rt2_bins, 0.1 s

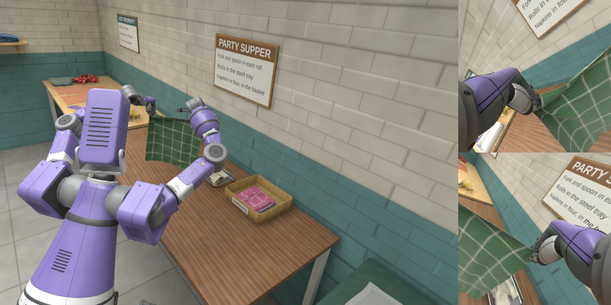R 712 -142 381, 34 0 -94, 93 10 34, 0, tips 13 41 124, 22 51 126, 4 49 125, -13 47 121. L 713 141 382, 34 0 -94, -93 11 -34, 0, tips 14 -39 124, 22 -48 125, 3 -48 126, -12 -47 121. Base. Camera -585 -604 937, 86 20 -46, 26 -96 7

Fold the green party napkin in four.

0 124 128 128 128 128 128 255 128 128 128 128 128 128 128 128 128 128 128 128 124 128 128 124 129 128 255 128 128 128 128 128 128 128 128 128 128 128 128 128 128 128
